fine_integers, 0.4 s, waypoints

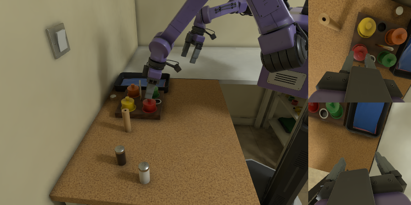R 495 58 163, 17 26 -95, 84 -55 0, 92. L 482 395 113, 21 15 -97, 60 -80 0, 36. Base. Camera 8 932 532, 54 -64 -55, -78 -63 -3
49468,5779,16341,-26013,-14113,-4210,9176,48175,39502,11312,-28800,-9659,-3821,3586,0,0,0

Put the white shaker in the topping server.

49445,5803,16349,-26014,-14114,-4214,9176,44192,43954,13704,-29044,-9729,-3101,4239,2,-1,-3
